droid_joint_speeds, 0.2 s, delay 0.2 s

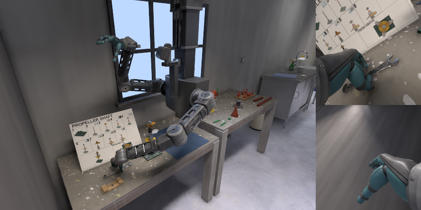R joints 97 12 -34 92 35 -76 37, 566 4 786, 70 42 -58, 56 18 81, 96, tips 15 -12 123, 21 106 124, 4 106 125, -13 107 122. L joints 68 12 -96 50 -58 46 109, 593 -24 6, 0 -8 -100, -3 100 -8, 15, tips 17 -26 106, 17 -68 107, 6 -44 73, -10 -40 65. Torso joints 338. Base. Camera 920 897 851, -55 -75 -37, -80 60 -3

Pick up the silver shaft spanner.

[0.00, 0.00, 0.00, 0.01, 0.00, 0.00, 0.00, 0.00, 0.000, 0.000, 0.000, 0.000, 0.000, 0.000, 0.000, 0.000, 0.000, 0.000, 0.000, 0.000, -0.04, -0.03, 0.00, -0.05, 0.00, 0.00, -0.05, 0.84, 0.001, 0.002, 0.005, 0.000, -0.013, 0.007, 0.000, 0.002, 0.005, 0.000, 0.001, 0.006, 0.000, 0.000, 0.000, 0.00]
